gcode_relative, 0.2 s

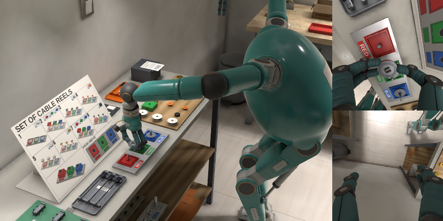R 334 -508 275, 0 0 -100, 0 100 0, 126, tips 0 -75 146, 12 74 147, -12 74 147. L 520 516 54, 0 -1 -100, 81 -58 0, 29, tips 0 24 129, 12 -20 130, -12 -23 131. Base. Camera 58 1808 1058, 21 -82 -53, -97 -25 0

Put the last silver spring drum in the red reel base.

T2 G91 G1 X3.2 Y28.8 Z-3.2 A0.2 B0.3 C-0.5 S14.5
